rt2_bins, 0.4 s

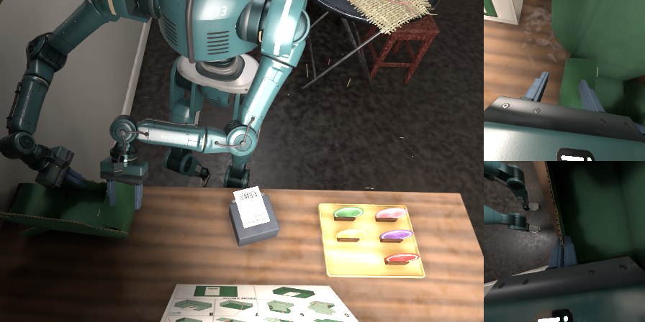R 473 -253 45, -9 45 -89, 98 20 0, 3. L 508 -74 109, 63 12 -77, 19 -98 0, 60. Base. Camera 755 301 939, -50 -12 -86, -30 95 5

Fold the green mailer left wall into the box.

0 128 128 128 128 128 128 254 135 122 99 128 128 128 126 128 128 128
